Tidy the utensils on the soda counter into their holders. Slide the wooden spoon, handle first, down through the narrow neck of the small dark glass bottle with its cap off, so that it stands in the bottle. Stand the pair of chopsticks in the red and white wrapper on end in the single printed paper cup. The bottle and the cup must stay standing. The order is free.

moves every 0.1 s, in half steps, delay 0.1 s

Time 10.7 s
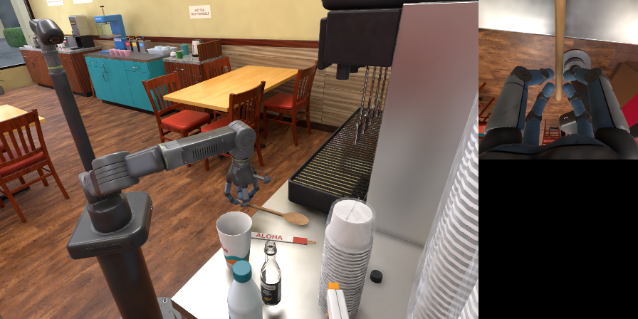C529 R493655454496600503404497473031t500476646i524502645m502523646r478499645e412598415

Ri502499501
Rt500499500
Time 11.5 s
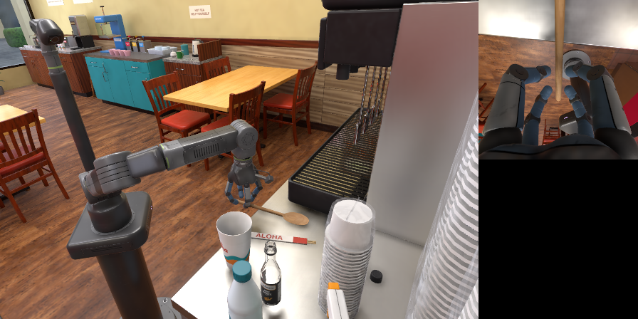C529 R497654451496600503404497474037t500473647i527500646m500526646r473500646e416600417

R589498448
R592500447
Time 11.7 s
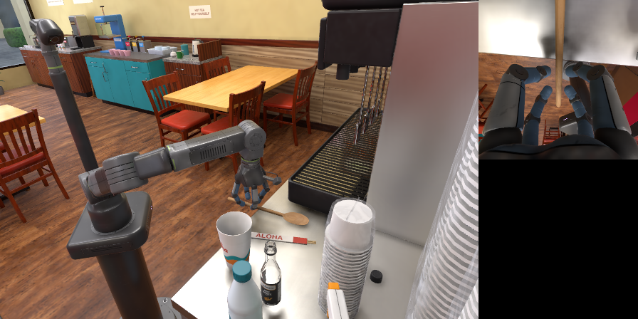C529 R504654447495600503404496474037t500473647i527500646m500526646r473500646e421603420

R589502448
R582504452
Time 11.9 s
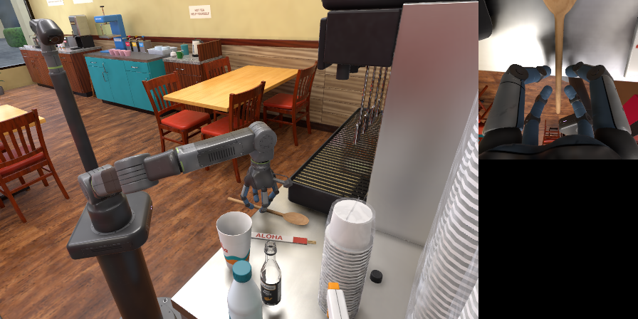C529 R512654443495600503404496474037t500473647i527500646m500526646r473500646e427607425

R562508462
R537514478
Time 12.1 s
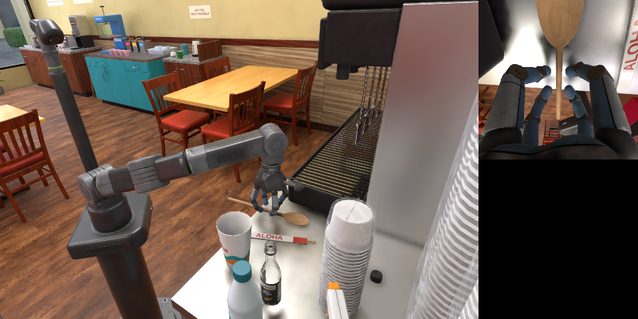C529 R518654439495600503404496473037t500473647i527500646m500526646r473500646e433610432

R515514489
R505510496500502500500
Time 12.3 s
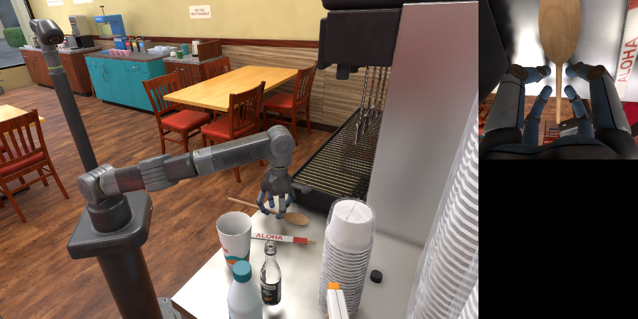C529 R521656437495600503404496474037t500473647i527500646m500526646r473500646e435612434

hold
hold
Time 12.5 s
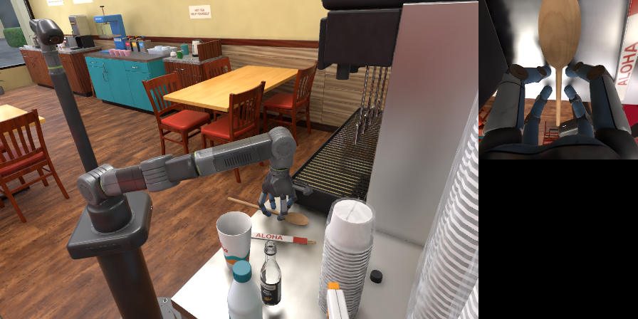C529 R521656437495600503404496474036t500474646i526500646m500526646r473500646e435612434

hold
R500504500t500502500i499500500m500498500r502500500
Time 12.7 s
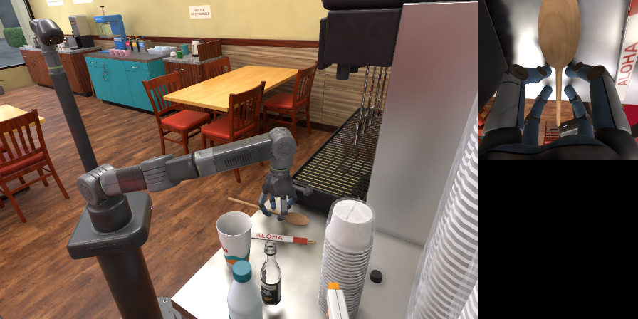C529 R521656437495600503404496474036t500474646i526500646m500526646r473500646e435612434

Rt500504500i496500500m500495500r504500500
hold
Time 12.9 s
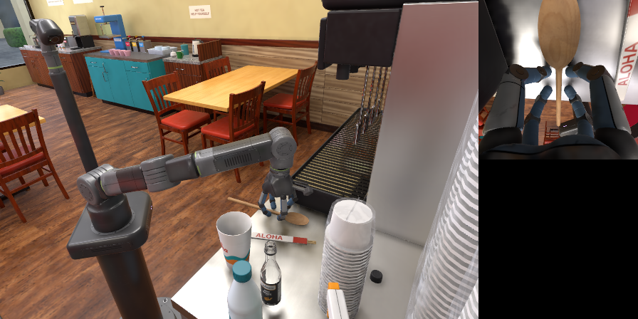C529 R522656437495600503403496474035t500475646i526501646m500526647r474500646e435612434

Rt500504500m500495500r505500500
Rt500504501i496499501m500495500r505500500
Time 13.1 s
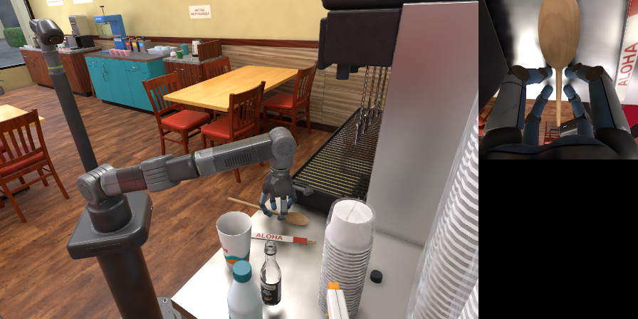C529 R522656437495600503403496474029t500478646i523501646m500522647r476500646e435612434

Rm500495500r505500500
Rt500504500i496500500m500495500r505500500
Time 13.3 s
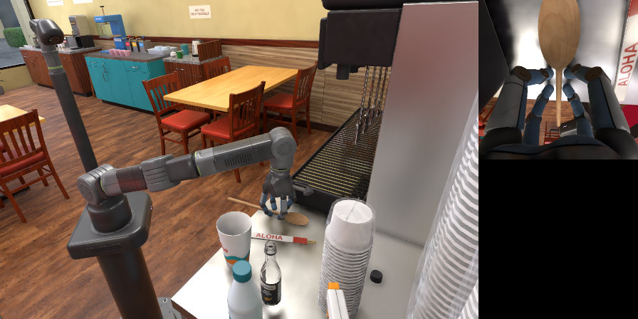C529 R522656437495600503403496474024t500480646i522500646m500520647r479500647e435612434

Rt500505500i495500500m500495500r505500500
Rt500505500i495500500m500495500r505500500
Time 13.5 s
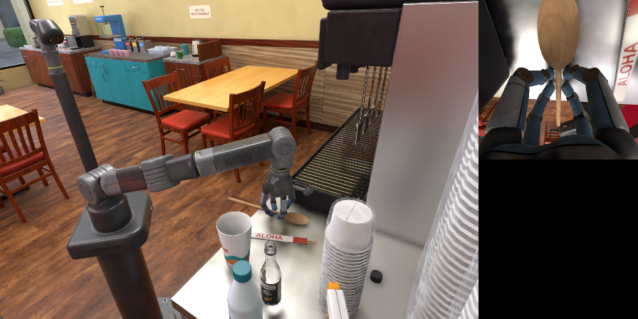C529 R522656437495600503403496474020t500482647i520500646m500517647r482500647e435612434

Rt500500501i495500500m499500500r505500500
Rt500502499i497500499m499495498r504500499
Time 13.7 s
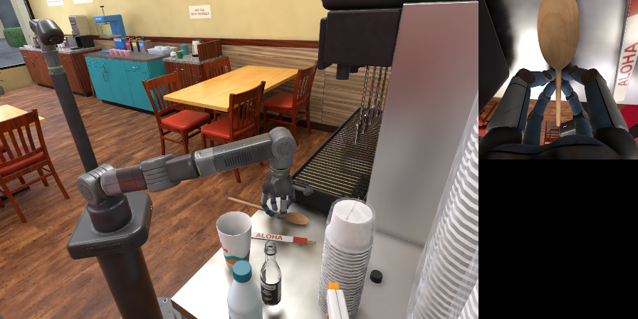C529 R522656437495600503403496474017t500484647i518500647m501517647r483500647e435612434

Rt500507496i490500495m499488494r510500495
Rt500512494i484500491m499481490r516501491
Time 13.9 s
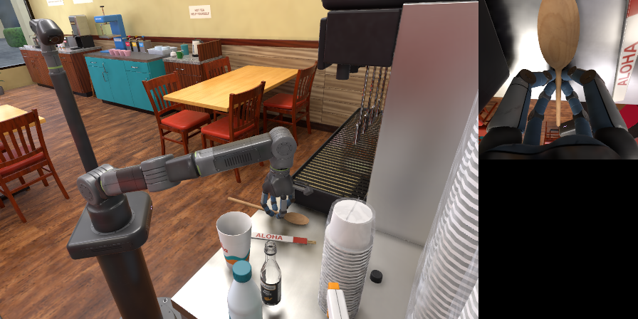C529 R522656437495600503403496474017t500484647i517500647m501516647r484499647e435612434

Rt500513493i483499490m499481489r517501489
R500502500500500500500i486496492m497484491r514503491
